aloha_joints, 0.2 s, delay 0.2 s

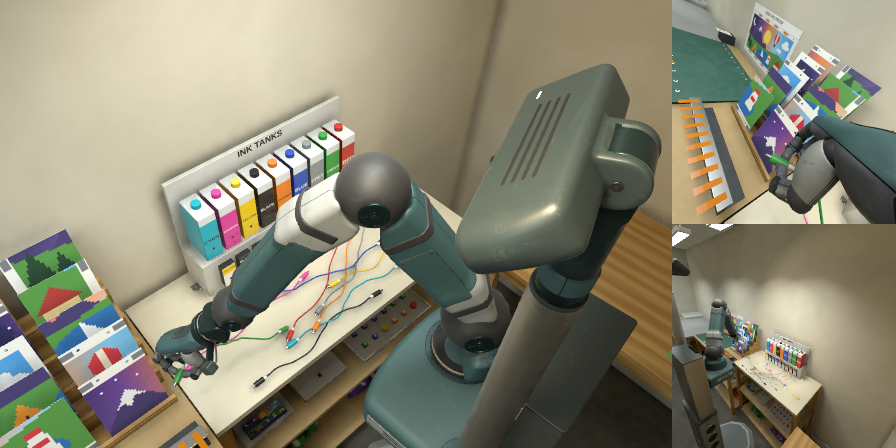R joints -41 27 122 -7 19, 441 367 225, -9 19 -98, 90 44 0, 1, tips 18 35 106, 18 58 107, 6 45 62. Torso joints 788. Base. Camera -111 531 1197, 46 -50 -74, -73 -68 1
[-0.718, 0.466, 2.124, -0.125, 0.334, 0.01, 0.018, 0.035, 0.106, 0.018, 0.058, 0.107, 0.006, 0.045, 0.062, 0.788, 0.000, 0.000, 0.000]

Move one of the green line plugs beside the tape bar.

[-0.705, 0.388, 2.080, -0.004, 0.335, 0.00, 0.019, 0.040, 0.104, 0.019, 0.052, 0.104, 0.006, 0.045, 0.062, 0.788, 0.000, 0.000, 0.000]
